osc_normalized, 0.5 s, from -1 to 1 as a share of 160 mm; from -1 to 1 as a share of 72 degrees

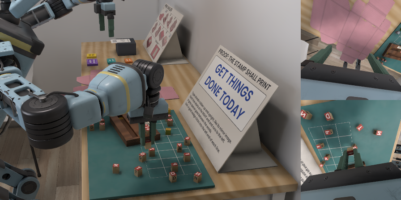R 440 -459 85, 1 0 -100, -99 15 -1, 17. L 519 137 273, 0 0 -100, 0 -100 0, 110. Base. Camera 74 -1271 620, 38 83 -41, 91 -42 1

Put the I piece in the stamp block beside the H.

[0.231, 0.839, -0.002, 0.000, 0.000, 0.054, 0.74, 0.000, 0.000, 0.000, 0.000, 0.000, 0.000, -1.00, 0.000, 0.000, 0.000]
